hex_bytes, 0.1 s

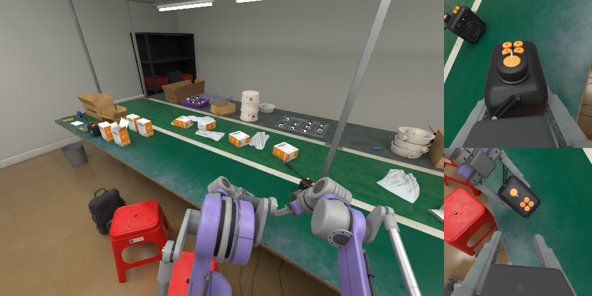R 223 546 471, -24 83 50, 86 -5 50, 46. L 153 658 586, 68 69 23, -13 43 -89, 60. Camera 769, 0 51 86, 100 0 0

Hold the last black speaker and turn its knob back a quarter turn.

8397E58298008008006C687584F81A7D37FF84D605
